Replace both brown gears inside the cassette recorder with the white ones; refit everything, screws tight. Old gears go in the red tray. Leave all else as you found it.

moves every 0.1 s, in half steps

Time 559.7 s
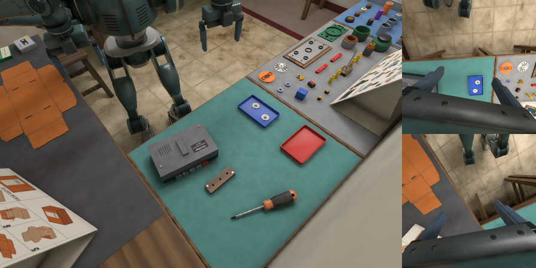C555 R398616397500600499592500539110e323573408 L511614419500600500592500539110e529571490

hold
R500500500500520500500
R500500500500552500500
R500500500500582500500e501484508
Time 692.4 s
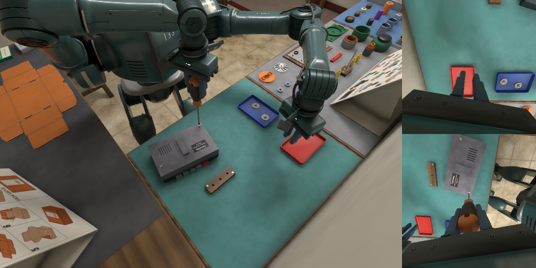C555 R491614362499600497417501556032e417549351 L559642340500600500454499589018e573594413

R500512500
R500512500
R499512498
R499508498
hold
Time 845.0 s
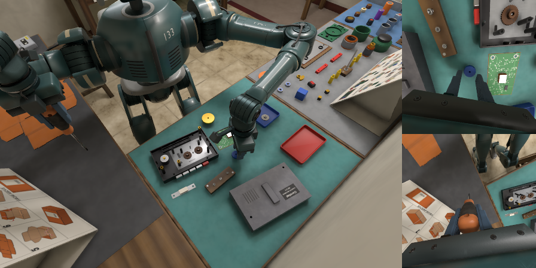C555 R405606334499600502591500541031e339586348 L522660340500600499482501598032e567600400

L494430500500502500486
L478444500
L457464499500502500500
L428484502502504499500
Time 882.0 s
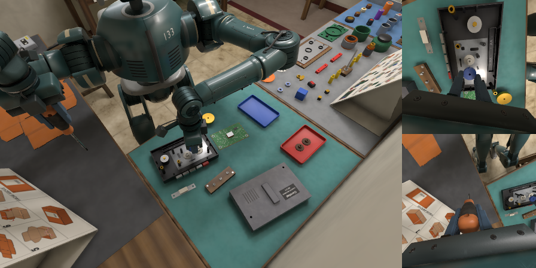C555 R405607334499600502591500541031e339586348 L486656342500600501484499599025e549594381

L500528500
L500510500
hold
hold
L500508500
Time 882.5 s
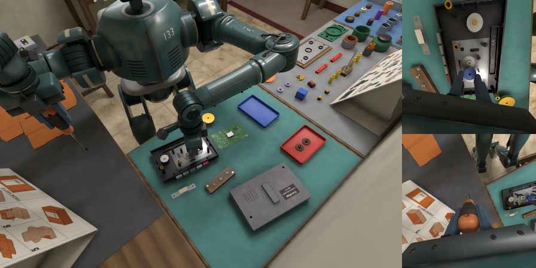C555 R405607334499600502591500541031e339586348 L486659342500600500484500599025e549596381

L500516500
L501520502
L501518502
L500514500
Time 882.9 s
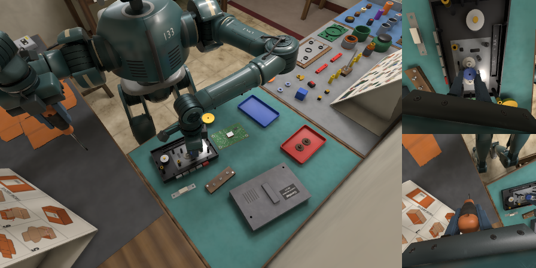C555 R405607334499600502591500541031e339586348 L486662342500600500484500599025e549598381

hold
hold
L500502500500502500510
L500502500500502500507
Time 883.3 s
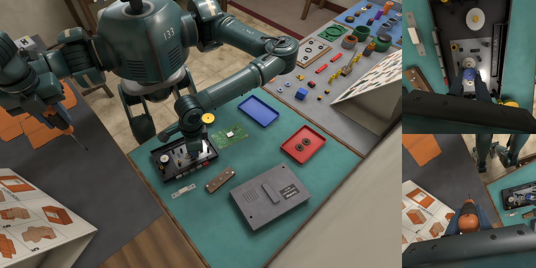C555 R405607334499600502591500541031e339586348 L486663342500600500484500599031e549598381

hold
hold
hold
hold
L500476500
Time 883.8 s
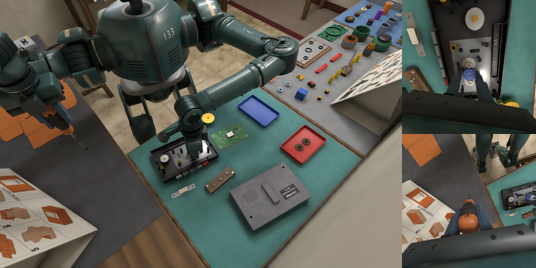C555 R405607334499600502591500541031e339586348 L486663342500600501484499599032e549598381

L500452500498498501526
L502438506
L506442517500498500500e508464514
L513460540502492499500e520468524
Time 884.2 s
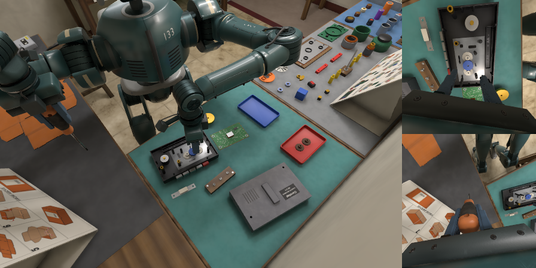C555 R405607334499600502591500541031e339586348 L487651345500600500483500598057e551593383

L522480564500482500500
L530494585500476500500
L535498596500474500500
L536500600502474499500
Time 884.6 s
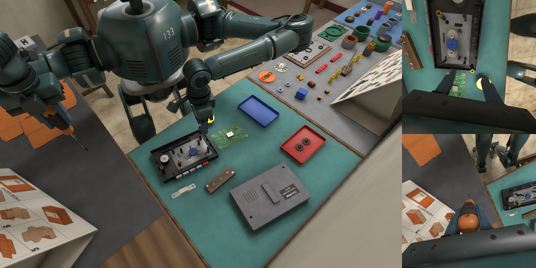C555 R405607334499600502591500541031e339586348 L493649363500600499466501594058e559590392

L535502598502476499500
L528502579502482499500
L519500555500486500500
L508500527
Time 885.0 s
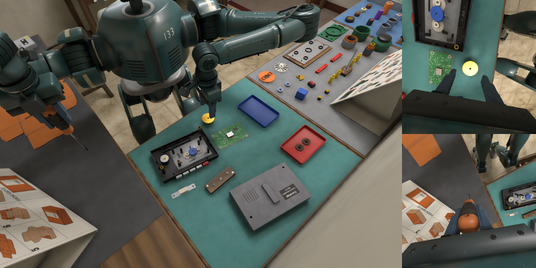C555 R404607334499600502591500541031e339586348 L498649377500600499455501589058e567590404

L502500510
hold
L500500500
L500504500
L500520500
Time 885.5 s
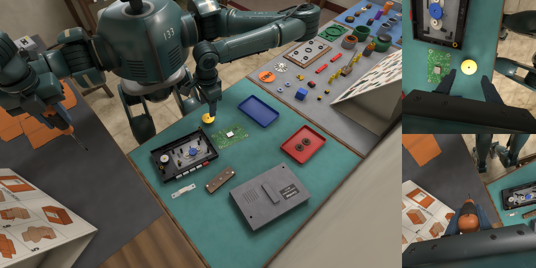C555 R404607334499600502591500541031e339586348 L498649378500600500455500589058e568590404

L499538498
L499550498e498520490
L499554498
L500544500500500500500
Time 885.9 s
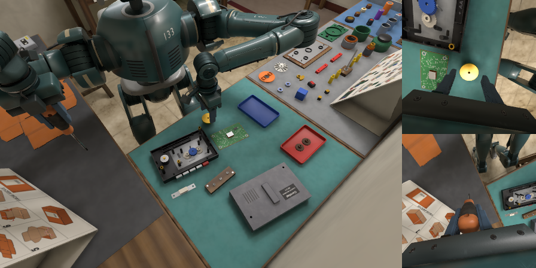C555 R404606334499600502591500541031e339586348 L498659378500600500455500589058e568594402

L500532500
L500516500
hold
hold
L500500500500500500460
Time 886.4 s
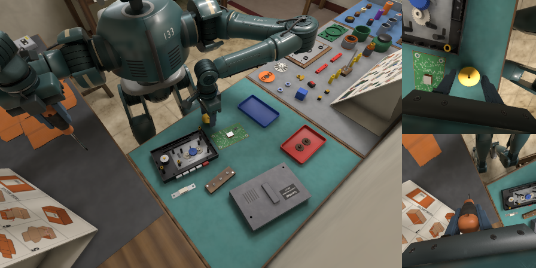C555 R405607334499600502591500541031e339586348 L498663378500600500455500589058e568596402

L500500500500500500460
L500500500500500500460
L500500500500500500460
L500500500500500500490
L500500500500500500490
L500500500500500500490
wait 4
